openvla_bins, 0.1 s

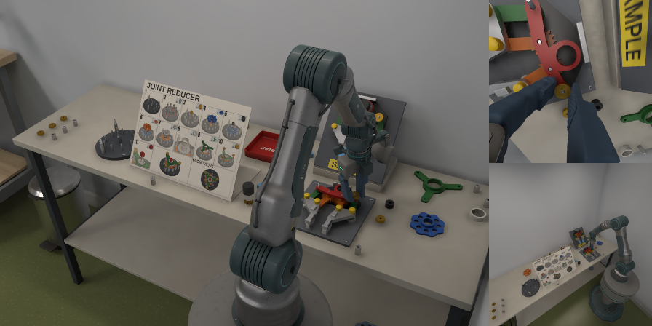R 339 89 1552, 14 78 61, 88 -38 28, 26. Base. Camera 1911, -5 -81 -59

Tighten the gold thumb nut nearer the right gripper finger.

128 128 128 128 128 128 0 128 128 128
